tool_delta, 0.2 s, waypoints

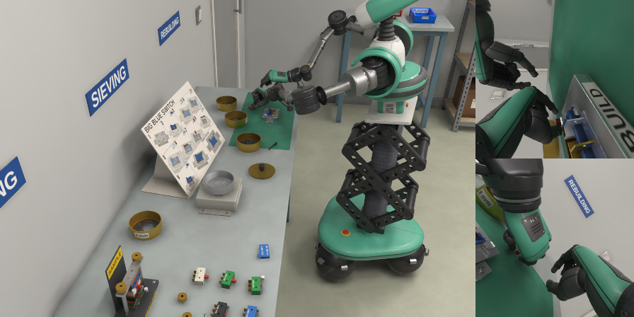R 110 885 2025, -59 75 30, -81 -58 -13, 7, tips 15 32 124, 16 63 125, 6 44 74, -10 40 66, -21 39 59. L 53 940 1949, -73 66 16, -13 10 -99, 10, tips 14 -28 124, 15 -64 125, 7 -44 74, -10 -41 66, -22 -39 60. Base. Camera 953, -1 54 84, 100 2 0

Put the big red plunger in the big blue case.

R500500500500500500501i500500500m500500500r500500500l500500500 L499500499500504501504t504504501i500500500m500500500r500500499l500499499 B500500500
